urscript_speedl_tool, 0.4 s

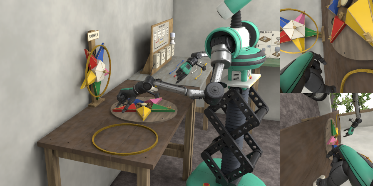R 268 626 2087, -63 76 15, -22 1 -98, 45, tips 16 6 124, 15 88 126, 7 43 74, -9 40 66, -21 39 59. L -103 623 1553, -59 76 -26, 40 0 -92, 45, tips 15 -6 124, 15 -88 125, 6 -44 74, -10 -41 66, -21 -39 60. Base. Camera 720, 0 33 95, 100 0 0

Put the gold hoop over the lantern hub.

speedl(in_tool([0.000, 0.000, 0.000, 0.00, 0.00, 0.00]), a=5) # right
rq_move(137) # right
set_thumb([0.000, 0.000, 0.000]) # right
set_index([0.000, 0.000, 0.000]) # right
set_middle([0.000, 0.000, 0.000]) # right
set_ring([0.000, 0.000, 0.000]) # right
set_little([0.000, 0.000, 0.000]) # right
speedl(in_tool([0.000, 0.000, 0.000, 0.00, 0.00, 0.00]), a=5) # left
rq_move(136) # left
set_thumb([0.000, 0.000, 0.000]) # left
set_index([0.000, 0.000, 0.000]) # left
set_middle([0.000, 0.000, 0.000]) # left
set_ring([0.000, 0.000, 0.000]) # left
set_little([0.000, 0.000, 0.000]) # left
set_base([-0.017, 0.234, 0.301])
